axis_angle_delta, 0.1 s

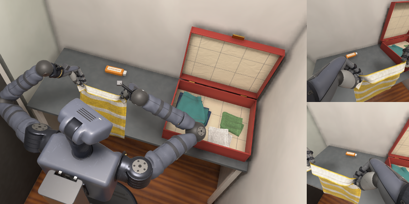R 426 -12 306, -8 53 -84, 100 1 -10, 0, tips 14 37 125, 21 52 126, 4 51 125, -12 47 122, -28 49 109. L 425 200 306, -8 -54 -84, -99 0 10, 0, tips 15 -39 124, 23 -53 126, 2 -51 125, -13 -47 122, -28 -49 109. Base. Camera -316 -331 1484, 54 12 -83, 31 -95 7

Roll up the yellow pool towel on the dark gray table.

right position: 2.5 0.0 -1.5; rotation: -0.85 -0.48 0.23 2.2; thumb: 0.6 3.6 -1.8; index: -0.2 -2.1 -0.9; middle: 0.1 -0.9 -0.5; ring: 0.0 0.0 0.0; little: 0.0 0.0 0.0
left position: 2.5 0.0 -1.5; rotation: 0.89 -0.45 0.00 2.5; thumb: 0.5 -3.4 -1.7; index: -0.4 2.1 -1.0; middle: 0.2 0.9 -0.5; ring: 0.0 -0.1 0.0; little: 0.0 0.0 0.0
base: 0.0 0.0 0.0
